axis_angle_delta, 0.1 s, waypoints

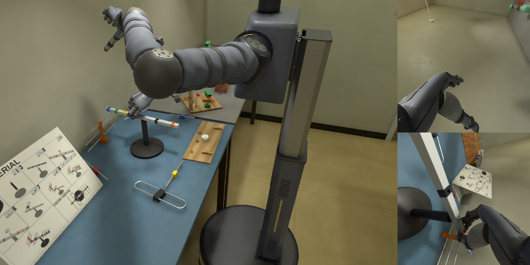R 571 55 174, 66 -5 -75, 8 100 0, 12, tips 15 34 124, 23 61 125, 6 61 125, -10 43 56, -22 42 51. L 548 165 545, 79 -10 -61, -26 84 -48, 96, tips 15 12 123, 21 -106 124, 4 -106 125, -13 -107 122, -28 -104 102. Camera -51 993 792, 27 -79 -55, -95 -32 0

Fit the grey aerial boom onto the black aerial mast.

right position: 0.0 0.0 -0.6; gripper: 0.1; thumb: 0.2 2.1 -0.8; index: -0.2 -1.1 -0.4; middle: 0.0 -1.1 -0.4; ring: 0.0 0.0 0.0; little: 0.0 0.0 0.0
left position: 0.0 -0.1 0.0; index: 0.0 0.0 0.0; middle: 0.0 0.0 0.0
